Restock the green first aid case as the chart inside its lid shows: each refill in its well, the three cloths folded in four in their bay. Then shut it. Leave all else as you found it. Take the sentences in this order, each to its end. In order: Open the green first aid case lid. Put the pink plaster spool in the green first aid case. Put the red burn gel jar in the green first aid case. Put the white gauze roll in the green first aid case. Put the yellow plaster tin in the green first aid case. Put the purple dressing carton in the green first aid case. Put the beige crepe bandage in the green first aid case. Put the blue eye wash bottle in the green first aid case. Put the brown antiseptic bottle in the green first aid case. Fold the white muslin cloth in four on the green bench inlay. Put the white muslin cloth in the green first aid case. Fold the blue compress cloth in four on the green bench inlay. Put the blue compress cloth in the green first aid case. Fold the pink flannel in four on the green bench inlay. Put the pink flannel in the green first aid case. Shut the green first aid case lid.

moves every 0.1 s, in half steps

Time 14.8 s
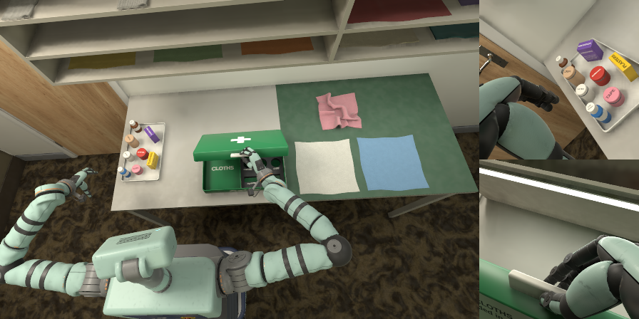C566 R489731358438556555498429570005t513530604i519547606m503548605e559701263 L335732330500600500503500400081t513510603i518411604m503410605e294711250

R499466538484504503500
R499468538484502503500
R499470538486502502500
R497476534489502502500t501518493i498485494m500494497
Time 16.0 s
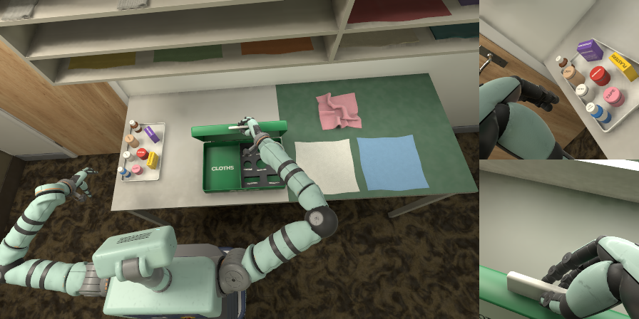C566 R488717383439569538504455589005t514530604i521547606m503548605e546681281 L335732330500600500503500400081t513510603i518411604m503410605e294711250

R498482547486506502500
R498484547487506500500
R498488547486504499500
R499490548484504500500
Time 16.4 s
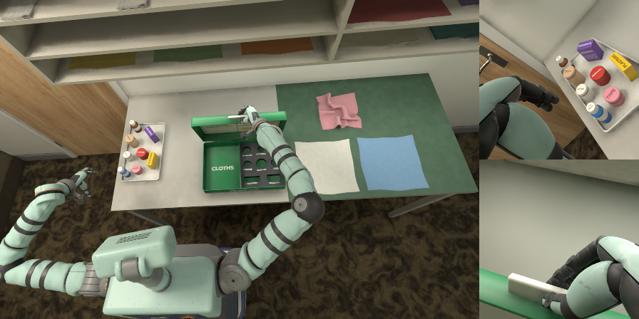C566 R487715394440573531506466594005t512531604i515548606m503548605e537676290 L335732330500600500503500400081t513510603i518411604m503410605e294711250

R502492548486504502500
R502494548487506500500
R501496544486506499500
R500496540489504499500
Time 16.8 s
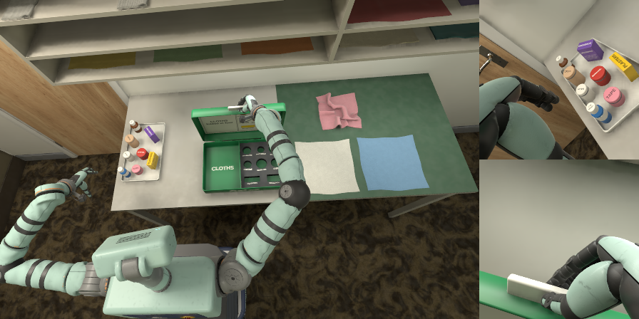C566 R487714405440577523509478597005t512531604i515548606m503548605e529678300 L335732330500600500503500400081t513510603i518411604m503410605e294711250

R502498536492504499500
R502498530492504499500
R503498519494502500500
hold
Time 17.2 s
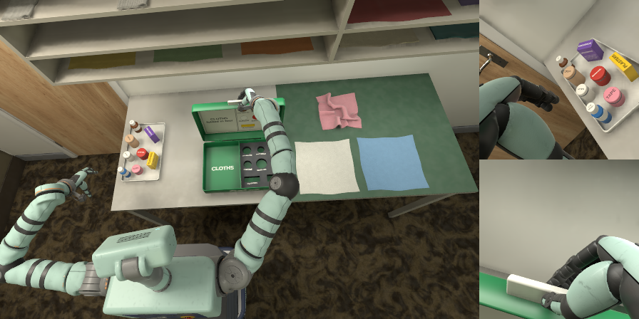C566 R487715411441579518510485598005t512531604i515548606m503549605e523682307 L335732330500600500503500400081t513510603i518411604m503410605e294711250

R503496497
hold
hold
R503496503500504500500
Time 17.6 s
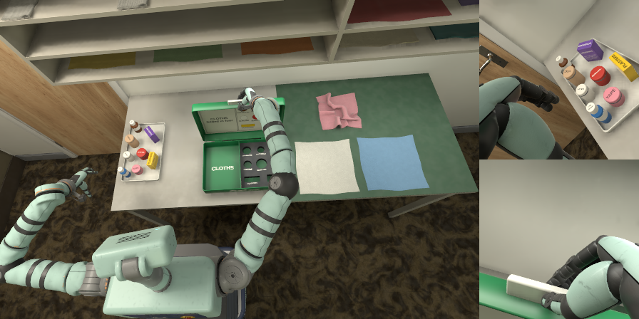C566 R487715412441579519510484598005t512531604i515548606m503549605e523682307 L335732330500600500503500400081t513510603i518411604m503410605e293712250

R502498511t501513496i501488495m501495498
R502500514500504500500t500504499i501496499m500498499e487520519
R500500513500504500500t500499500i500501500m500501500e490522516
R502500511500504500500t500499500
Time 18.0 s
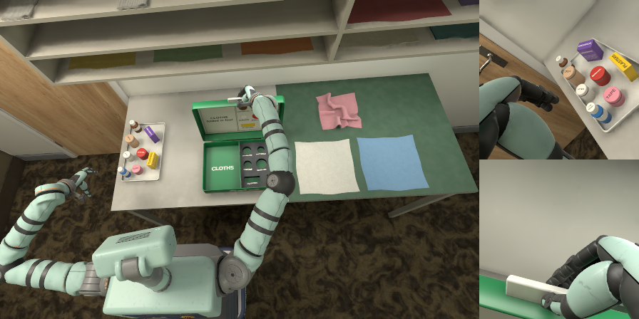C566 R487715415442579520513485598007t511530604i516549606m503550605e521685310 L335732330500600500503500400081t513510603i518411604m503410605e294711250

R500500513500506500500t500501500
R500500513500506500500t500500499
R499500511499504498500t500498500i499501500m500502500
R499500508t500491500i500510499m500509500e484520519
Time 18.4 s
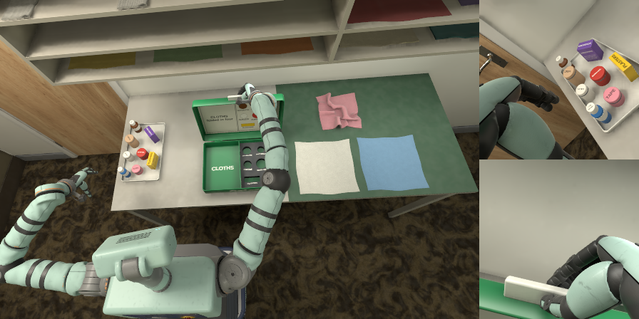C566 R487716419443579521516486598010t512528604i515550606m503551605e517687313 L335732330500600500503500400081t513510603i518411604m503410605e294711250

R501500507500504500500t501489500i501511498m500509499e492522515
R502500506t501494500i502507499m500506500
R501498502500502500500i502502500m500501500
R499498498i502499501
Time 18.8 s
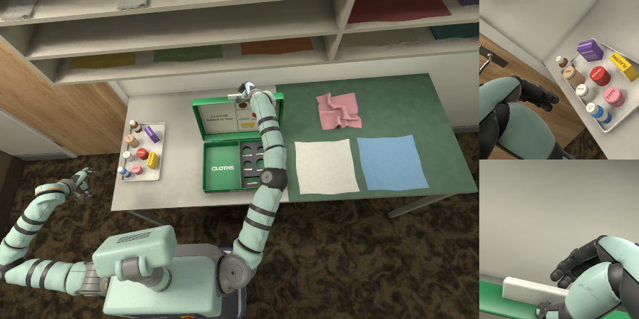C566 R487716420443579521518487597027t512520604i516559605m503559605e516689315 L335732330500600500503500400081t513510603i518411604m503410605e293711250

hold
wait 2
R502496496
hold
R503496495
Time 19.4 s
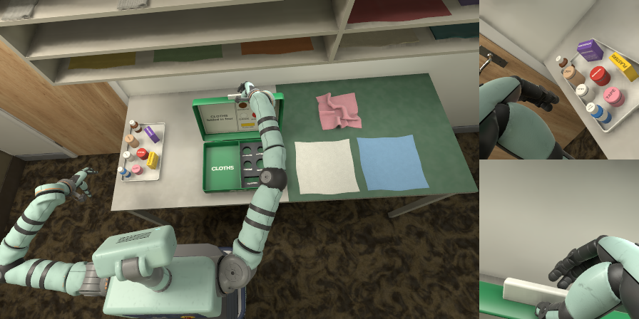C566 R487716421443580521518487597025t512520604i518558606m503558605e515689315 L335732330500600500503500400081t513510603i518411604m503410605e293711250

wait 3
Rt500498501i500502500m501502501
R500496497m501502501
Rt500496500i500504500m500505500
R502496496e500512506
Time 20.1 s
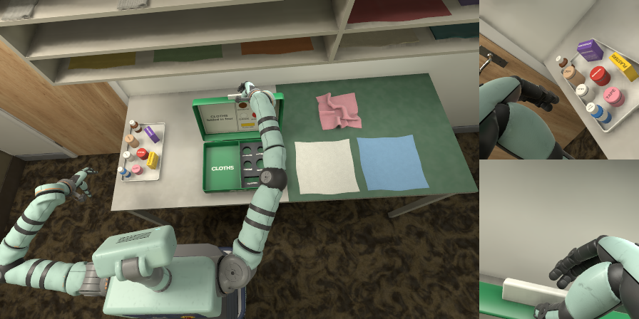C566 R487716421443579521518487597030t512518605i518560606m504560606e516689315 L335732330500600500503500400081t513510603i518411604m503410605e293711250

R502496496e501512507
Rm500501500
R500494497t500497500i500503500m500502500
hold
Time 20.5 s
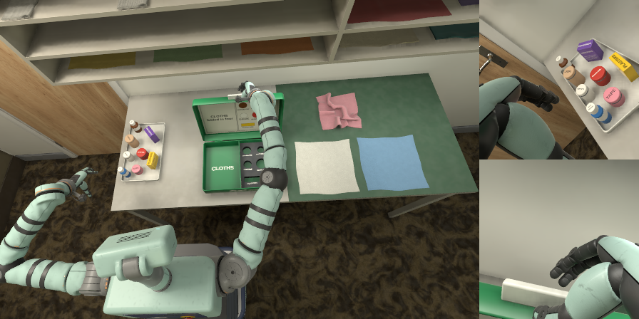C566 R487716421443580521518487597035t512516604i518563606m503563605e516690315 L335732330500600500503500400081t513510603i518411604m503410605e293712250

hold
hold
Rt501497500i500503500m500503500
R502496496e497514505 Le501494502
R502494496
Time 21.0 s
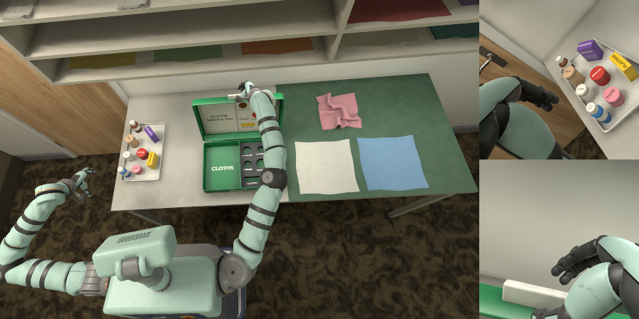C566 R487716421443580521518487597042t513512604i518567606m503567605e516691315 L335732330500600500503500400081t513510603i518411604m503410605e293712250

Rt500499500
Rt500497500i500502500m500503500
hold
R500496497
